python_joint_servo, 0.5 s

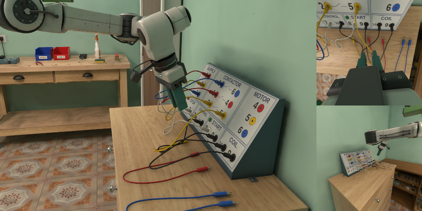R joints -33 81 86 116 -61 -99 -92, 762 -142 192, 37 9 -93, 23 -97 0, 20. Torso joints 593. Base. Camera 544 -862 451, 20 92 -33, 98 -21 1
arm.servo_j([-0.574, 1.409, 1.506, 2.023, -1.062, -1.730, -1.610])
arm.gripper.move(0.020)
torso.move(0.593)
base.move(0.000, 0.000, 0.000)

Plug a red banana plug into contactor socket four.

arm.servo_j([-0.382, 1.582, 1.732, 2.180, -1.053, -1.716, -2.132])
